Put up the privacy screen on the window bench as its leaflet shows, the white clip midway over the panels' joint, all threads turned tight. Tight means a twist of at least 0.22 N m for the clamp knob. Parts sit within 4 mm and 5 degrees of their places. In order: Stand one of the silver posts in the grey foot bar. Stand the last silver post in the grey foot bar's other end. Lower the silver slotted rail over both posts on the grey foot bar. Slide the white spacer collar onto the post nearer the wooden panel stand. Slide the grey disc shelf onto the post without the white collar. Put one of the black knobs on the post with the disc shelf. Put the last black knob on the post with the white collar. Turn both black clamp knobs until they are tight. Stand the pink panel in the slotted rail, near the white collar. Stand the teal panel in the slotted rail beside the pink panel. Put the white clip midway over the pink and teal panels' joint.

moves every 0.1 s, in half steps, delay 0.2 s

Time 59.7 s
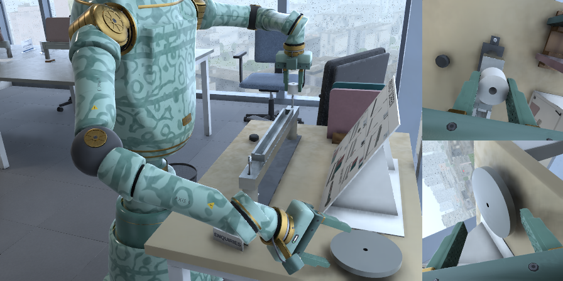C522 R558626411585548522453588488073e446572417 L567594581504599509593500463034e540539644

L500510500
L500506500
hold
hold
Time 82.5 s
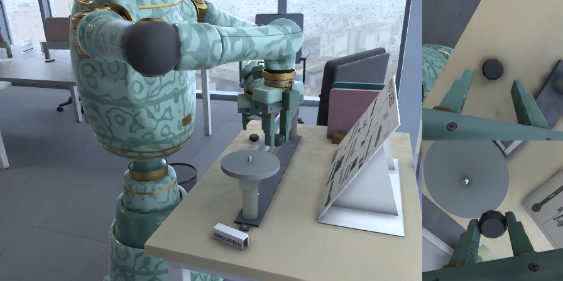C522 R534588455499600498575502566035e476526413 L533626580502596529600500493053e543555633

R476520503500452500500
R484518503500466500500
R492512502500482500500
R498506501500492500500
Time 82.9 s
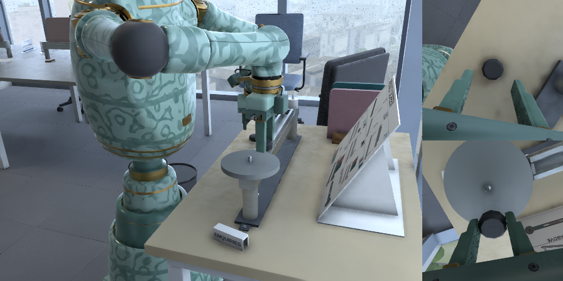C522 R528591456500600500545500589035e472526411 L533626580502596529600500493053e543555633

R500502500
hold
hold
R491500505
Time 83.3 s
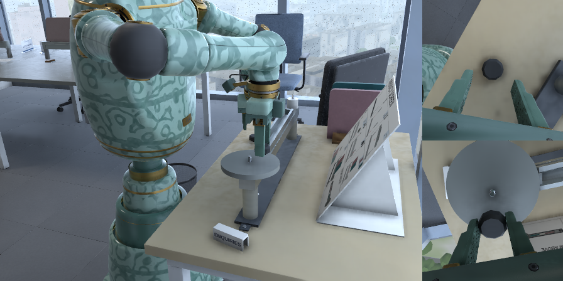C522 R527593456500600500536500593035e472526411 L533626580502596529600500493053e543555633

R483500512
R474502516
R470502519
R474504516e490512495
R483506512
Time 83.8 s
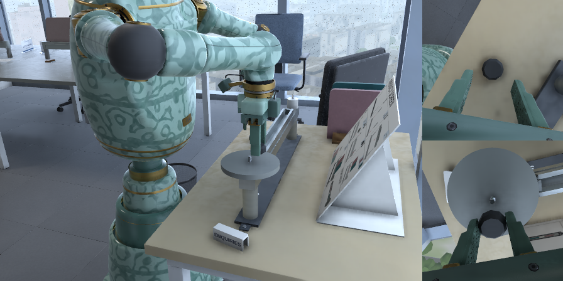C522 R524593458500600499536501593035e471527410 L533626580502596529600500493053e543555633

R492508507
R497510503
R498512501
R500512500
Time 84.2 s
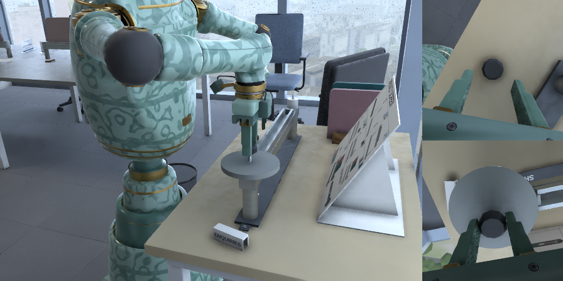C522 R521595461500600500536500593035e470529410 L533626580502596529600500493053e543555633

R500510500
R500510500
hold
hold
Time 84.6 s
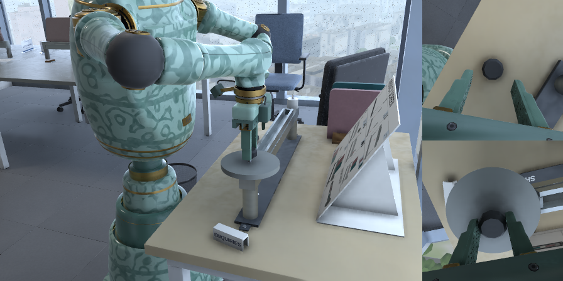C522 R520597461500600500537500593035e470530410 L533626580502596529600500493053e543555633

hold
L501508502
R498500501 L500518506
L499530511
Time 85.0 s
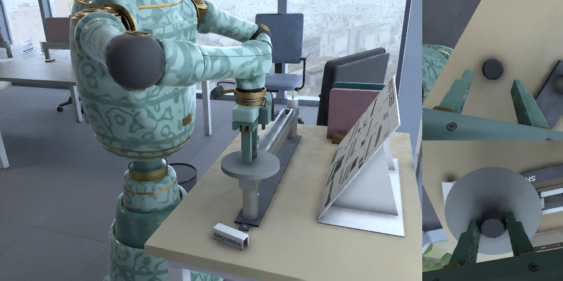C522 R521598461500600500536500593035e470530410 L533626580502596529600500493053e543555633

L500538513
L500540513
L502534512
L500524508
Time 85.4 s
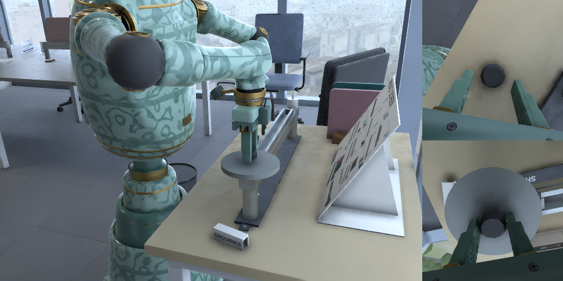C522 R520598461500600500536500593035e470530410 L533633582502596529600500493053e541558634

L499514504500500500500
hold
hold
L498500501500500500460
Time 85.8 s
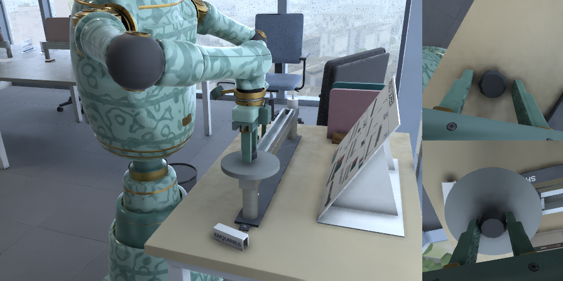C522 R520598461500600500536500593035e470530410 L533638583502596529600500493053e539560635

L499500502500500500460
L501498502500500500460
L500498500500500500490
L500498500500500500490
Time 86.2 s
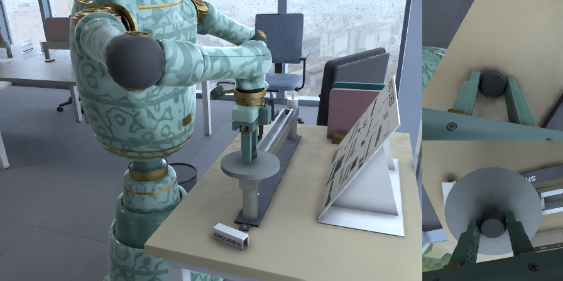C522 R520598461500600500536500593035e470530410 L533638583502596529600500493034e539560635

L500500500500500500490
hold
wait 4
L498488501
L499472498
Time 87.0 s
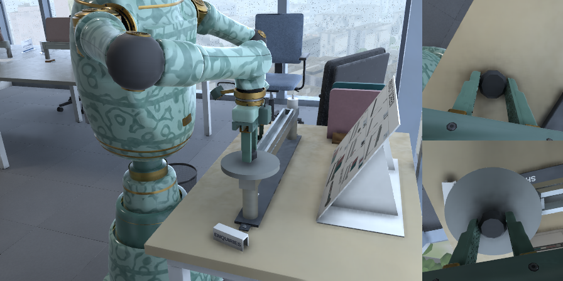C522 R520598461500600500536500593035e470530410 L534638583502596529600500494034e539560635

L507448496
L514426492499500502500
L525408484497500503500
L534400481497500503500
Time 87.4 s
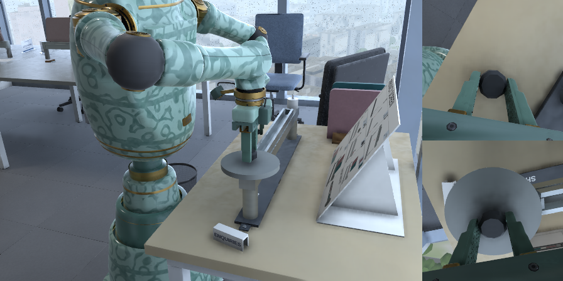C522 R520598461500600500536500593035e470530410 L534632583502596529600500493034e540557636

L544402479499500504500
L550404479499498504500
L556406479
L563412479499498502500
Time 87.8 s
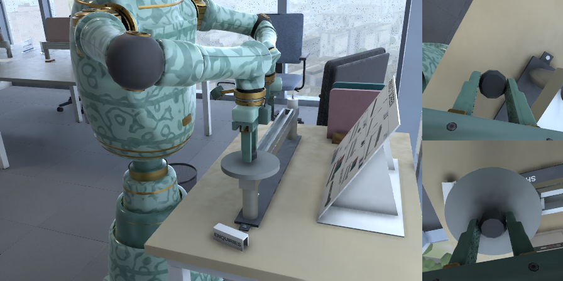C522 R520598461500600499537500593035e470530410 L542610579499596527600503493034e545547636

L571424481499498498500
L578440483
L573468486503500495500
L562494490505502494500
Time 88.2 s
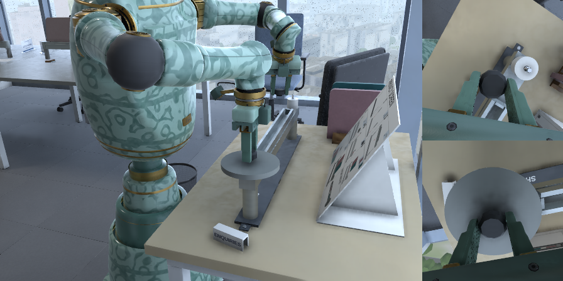C522 R520598461500600499536500593035e470530410 L556593575499596527600503494034e549536633

L539508497
L516510499503502497500
L504508501
hold
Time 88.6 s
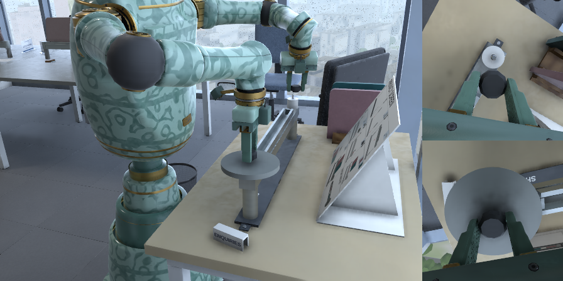C522 R521598461500600500536500593035e470530410 L567592573501596529600501494034e551534628

L498500501
hold
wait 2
L497500509
L496500520
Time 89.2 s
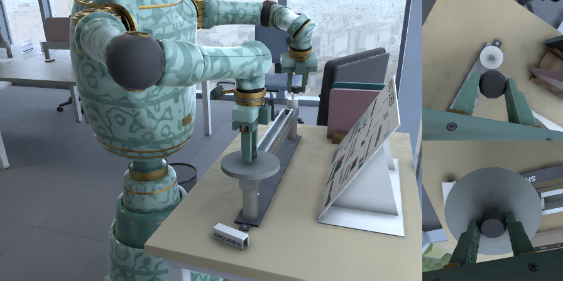C522 R520598461500600500536500593035e470530410 L568592573502595530600500493034e552535628

L495500531
L496502535e482510530
L496506528
L498508520
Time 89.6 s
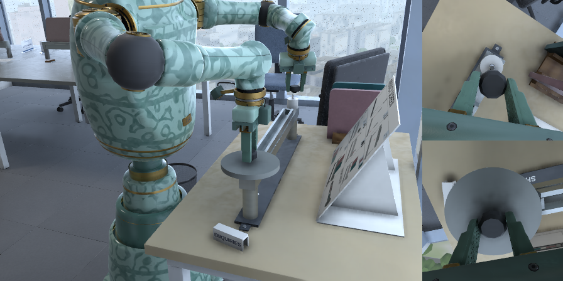C522 R520598461500600500536500593035e470530410 L567593578502595530600500493034e550535631

L498508509
L499510504
L499512502
L498512501
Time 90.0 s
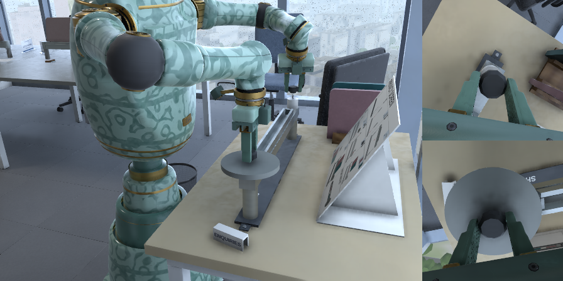C522 R520598461500600500537500593035e470530410 L567595581502595530600500493034e547537635

L498510501
L500510500
hold
hold
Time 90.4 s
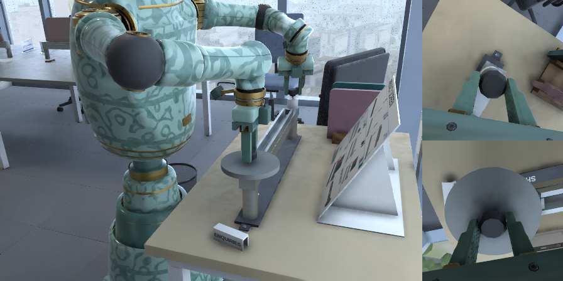C522 R520598461500600500536500593035e470530410 L567597581502595530600500493034e547538635

hold
L498500501500500500520
hold
hold
hold
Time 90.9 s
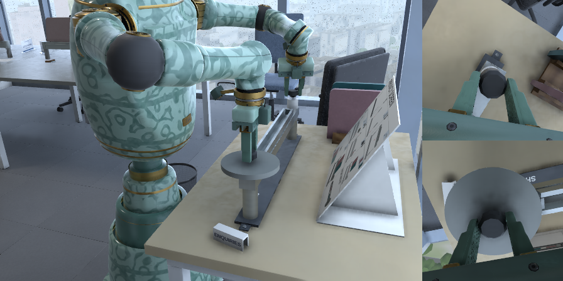C522 R520598461500600500536500593035e470530410 L567598581502595530600500493045e547539635

L499492498
L498482494
L499470490498492499500
L498460488495478497500
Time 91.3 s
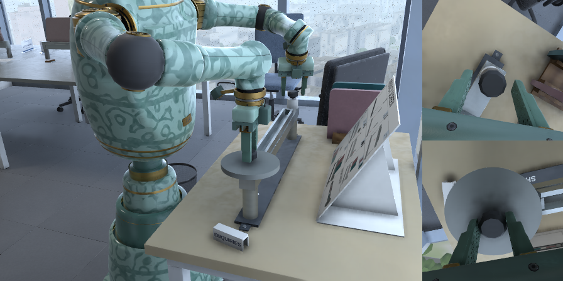C522 R520598461500600500536500593035e470530410 L567597581502595530600500493054e547538635

L499460490493462498500
L498472494491446497500
L498486501491434497500
L497494505491430497500
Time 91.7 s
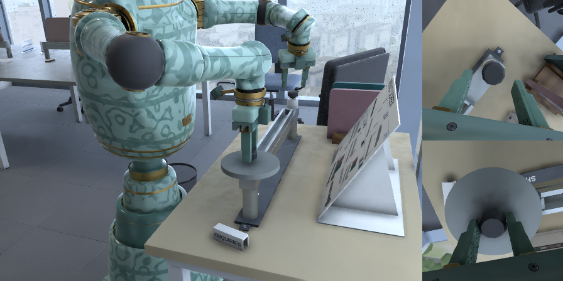C522 R520598461500600500536500593035e470530410 L566589579498596526599499513054e548534634

L497494505491430497500
L497494505493430496500
L499494502494430493500
L501496502496428493500
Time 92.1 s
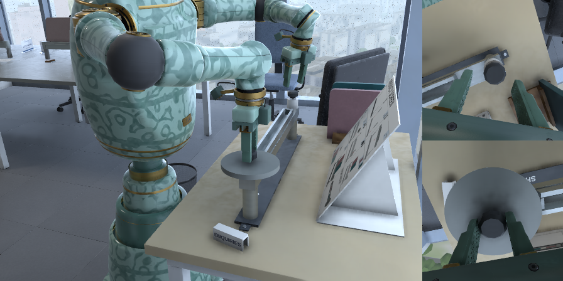C522 R520598461500600500536500593035e470530410 L566588580489598516580499560054e546531638

L501494502496428493500
L501494504496430493500
L501496504498430492500
L501496504500430492500
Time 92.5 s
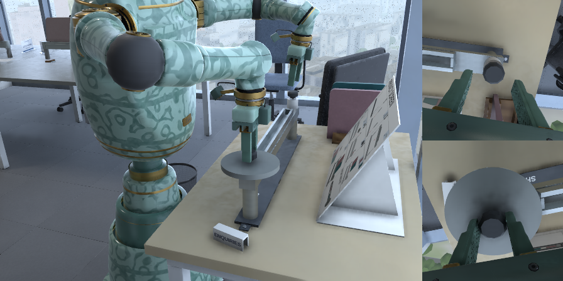C522 R520598461500600500536500593035e470530410 L566587580488599506539499592054e543529642

L501496502500430492500
L501496502500430492500
L501498502500428494500
L501498502502430493500
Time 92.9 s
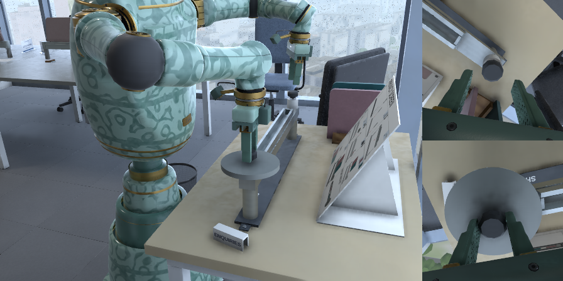C522 R520598461500600500536500593035e470530410 L567586581492600500489499599054e540528646

L500498500502430493500
L498498499504432493500
L498500499503444495500
L498498501503460495500
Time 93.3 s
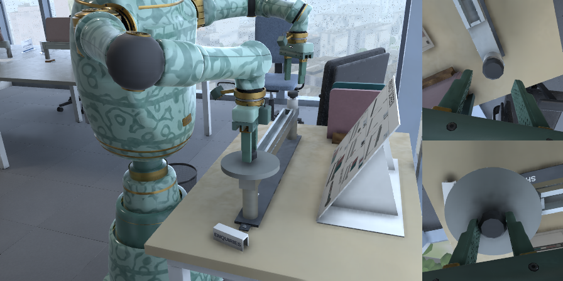C522 R520598461500600500536500593035e470530410 L567586581497600499441499581054e538527647

L498498501501478498500
L498500501500492500500
hold
L500500500500500500500
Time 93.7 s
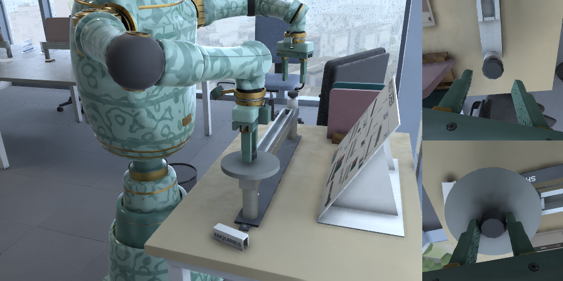C522 R520598461500600500536500593035e470530410 L567586581500600500423500564054e538526647

hold
L498502501
L498508501
L498518501
L499530502
L499536502
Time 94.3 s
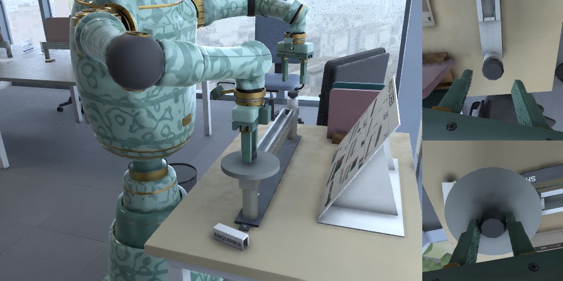C522 R520598461500600500536500593035e470530410 L567587581500600500423500564054e538527647

L498536501
L498530501
L500524500
L500518500
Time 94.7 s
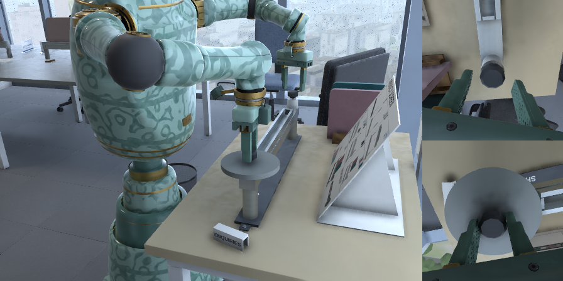C522 R520598461500600500536500593035e470530410 L566594581500600500423500564054e539529647

L500512500
L498508501
hold
hold
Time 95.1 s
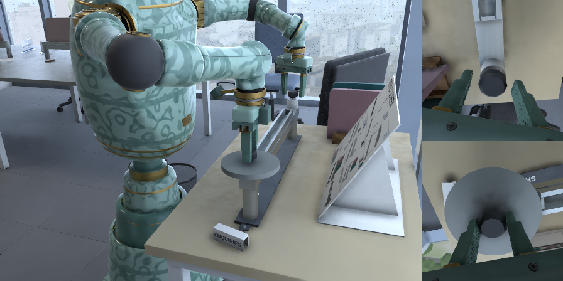C522 R520598461500600500536500593035e470530410 L567598581500600500423500564054e539531647

hold
L500498500500500500460
L500498500500500500460
L500498500500500500460
L498498501500500500490
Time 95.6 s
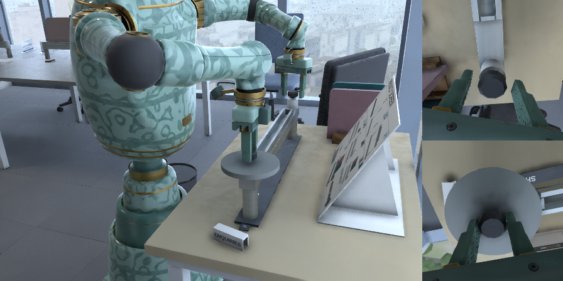C522 R520598461500600500536500593035e470530410 L566599581500600500423500564042e539531647

L498498501500500500490
L498498501500500500490
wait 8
R498500501500548500500 L498498501500550500500
R500504500500596500500 L498498501500600500500
R500504500500618500500 L496500501500622500500
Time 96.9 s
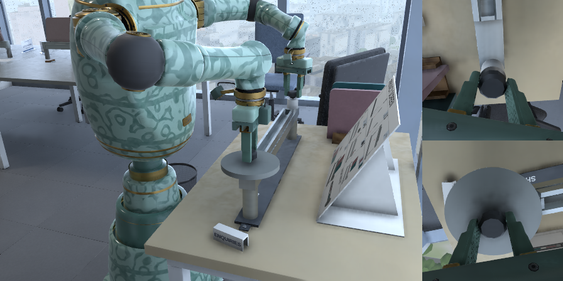C522 R521598461500600500539500592035e470530410 L566599581500600500425500566034e539531647

R498502501498618499500 L496500501500624500500
R500502500498618499500 L496500501501624502500
R500502500498620501500 L496500501501624502500
R500502500500620500500 L496500501501624502500
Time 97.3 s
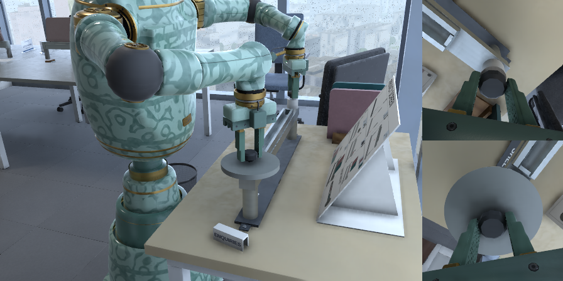C522 R521599461500600500595500532035e469535410 L566599581500600500502500600034e539533647

R500502500498620501500 L496500501501624502500
R500502500498620501500 L496500501501624502500e500500500
R500502500500618500500 L496500501501624502500
R500502500499618498500 L496500501501626502500
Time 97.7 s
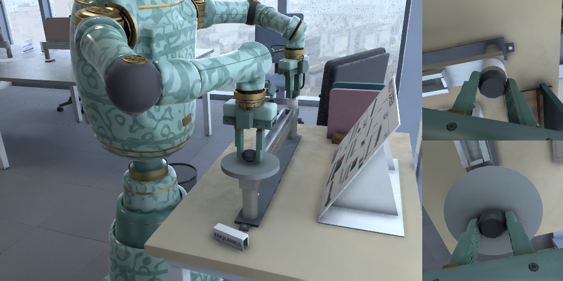C522 R520599461500600500591500458035e468540410 L567599581501600500572500569034e538534647

R500502500498620501500e493536506 L496500501501626502500
R500502500498620501500 L497500503501624502500
R500502500498620499500 L497500503501624502500
R500502500498618499500 L497500503501624502500
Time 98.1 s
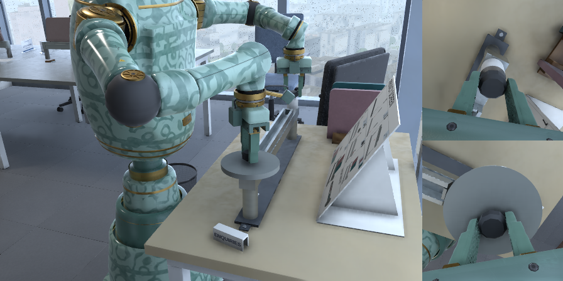C522 R520599461500600500517501401035e467546411 L566599581501600500597499475034e538535647

R500502500498618499500 L497500503502624501500
R500502500498620501500e501512504 L497500503502624501500
R500502500498620501500e502504501 L496500501502624501500
R500502500498620501500e502500501 L496500501501624504500
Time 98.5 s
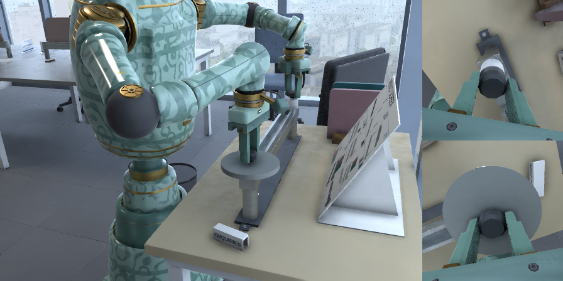C522 R520599461500600501436501423035e466552413 L566599581501600499541499409034e537537647

R500502500498620501500e502498501 L496500501503624503500
R498502501498618501500e502500501 L496500501501624502500
R498502501498618501500e502502501 L498500501501624502500
R498502501499620502500e502502501 L496500501501626502500
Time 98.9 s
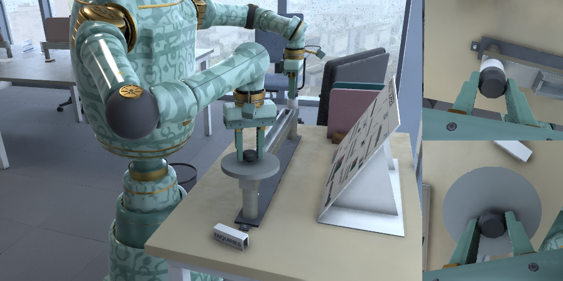C522 R520599461501600500400501499035e466553413 L566599581500600500454500411034e537538647

R500502500499612502500 L496500501501616502500
R500502500498572501500 L496500501500574500500
R500502500500528500500 L496500501500530500500
hold
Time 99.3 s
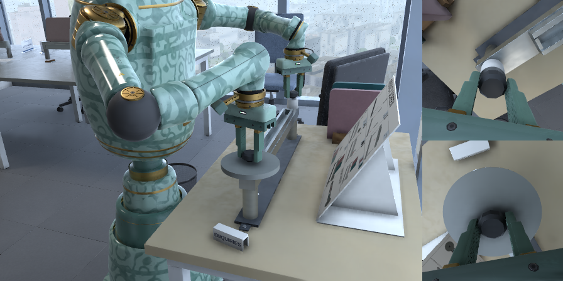C522 R520599461500600500430500571035e466554413 L566599581500600500403500475034e537540647

hold
R500502500500498500513 L496500501501498502513
hold
hold
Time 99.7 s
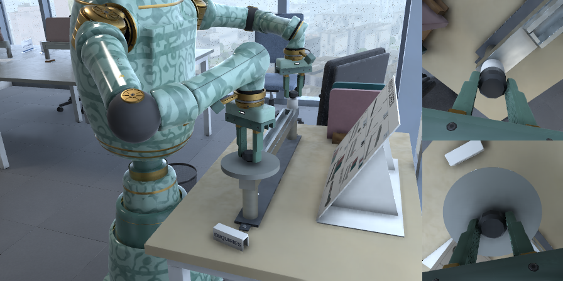C522 R520599461500600500434500575035e466555413 L566599581500600500402500481037e537540647

L500500500
R498498501500492500500 L500500500500492500500
R498498501500450500500 L500498500499450498500
R498496501502404499500 L500496500499404498500
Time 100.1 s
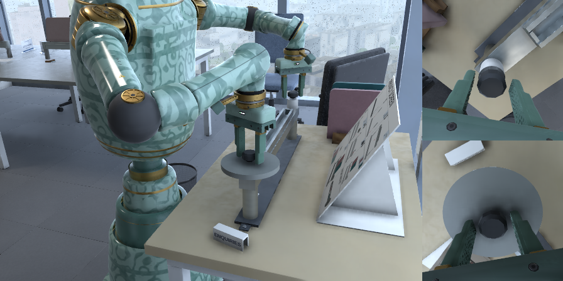C522 R520599461500600500433500575048e466555414 L566599581500600500402500479047e537540647

R500496500502380499500 L500496500500382500500
R500498500500376500500 L500498500500376500500e504486499
R500498500500376500500 L498500501502376499500
R500498500502378499500 L498498501501376498500
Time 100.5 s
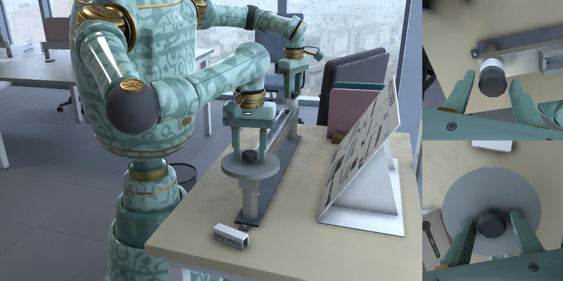C522 R520599461500600500401500516048e466550412 L566599581500600500436500423047e537539647

R498498501502378499500 L498498501499376498500
R498500501502376499500 L500500500500376500500
R498500501500376500500 L500500500500376500500
R499500498500376500500 L500500500502376499500
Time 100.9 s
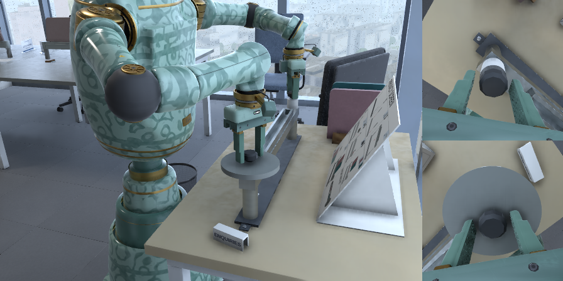C522 R520599461500600500426500433048e467544411 L566599581500600500521500402047e537537647

R500498500500376500500 L500498500502376499500
R498498501502376501500 L500498500499376498500
R498498501502376501500 L498500501499376498500
R500498500502376499500 L498500501500376500500e502486499
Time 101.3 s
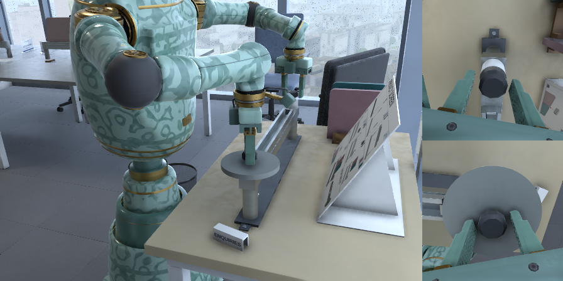C522 R520599461500600500495500400048e468538410 L566599581500600500584500445047e538536647

R500500500502376499500 L500498500500376500500
R500500500502378499500 L500498500500376500500
R498500501500378500500 L498500501500376500500
R498498501500376500500 L498500501500376500500
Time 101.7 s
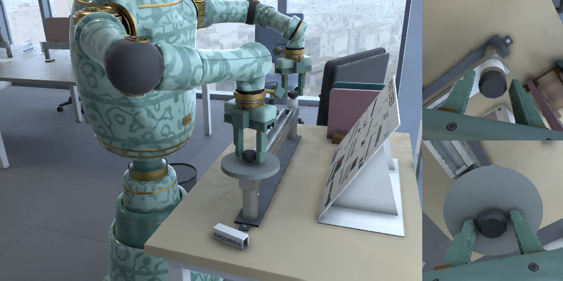C522 R520599461500600500582500443048e469532410 L566599581500600500591500542047e538534647

R498498501502376499500 L500498500502376499500
R500498500502376501500 L500498500502376499500
R500500500501376502500 L499498498499376498500
R500500500500384500460 L498500501499384498460
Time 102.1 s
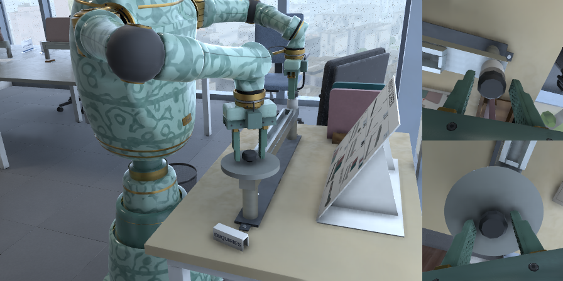C522 R520599461500600500596500529048e470527410 L566599581500600501523500597047e538533647

R498498501502426499460 L499500502500426500460
R498498501502472499465 L498498501500472500461
R498498501500496500500
R498498501500508500500 L499498502500508500500
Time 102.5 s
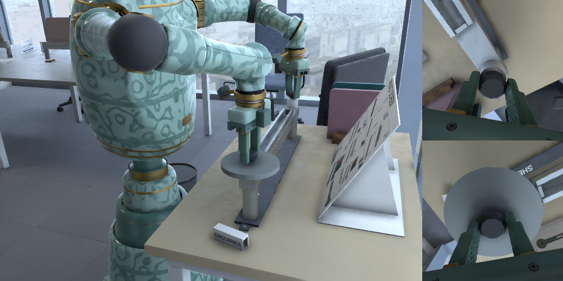C522 R521599461500600500559500581035e472523411 L566599581500600500460500592035e539532647

R498498501500550500500 L499498502500550500500
R498498501498596501500 L499498502500596500500
R498498501498620501500 L499498502500620500500
R498498501498624501500 L499498502500624500500e500500500
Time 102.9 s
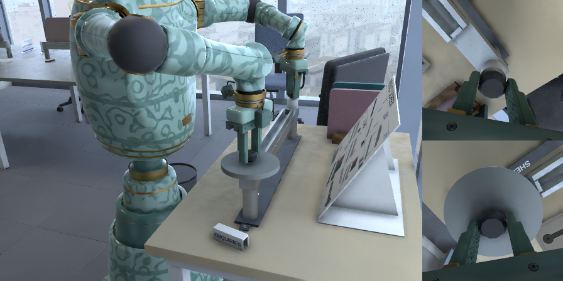C522 R521599461500600500575500566035e472524411 L566599581500600500480500598035e539532647

R498498501498624501500 L498498501501624502500
R498498501498624501500 L498498501501626502500
R498498501498624501500 L498498501501624502500
R498498501498624501500 L498498501500624500500
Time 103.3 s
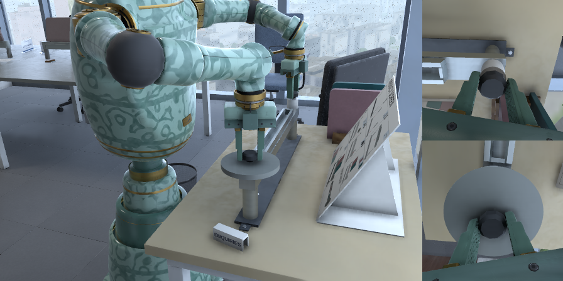C522 R521599461500600500599500483035e470529410 L566599581500600500564500577035e538533647

R498498501498624501500 L498498501499624502500
R498498501498624501500 L498498501499624502500
R498498501498624501500 L498500501501624502500
R498498501498624501500 L496500501501624502500
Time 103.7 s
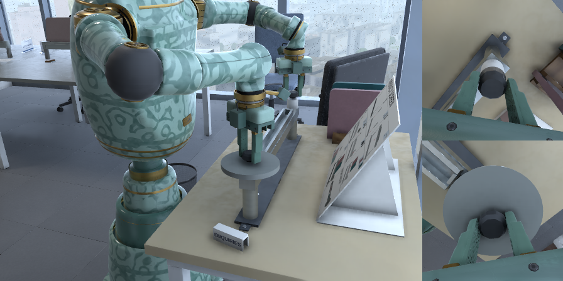C522 R520599461500600500548500412035e469535410 L566599581500600500600500498035e538535647

R498498501498624501500 L496500501501624502500
R500498500498624501500 L496500501501624502500e500500500
R500498500498624501500 L496500501501624502500
R500498500498624501500 L496500501501624504500
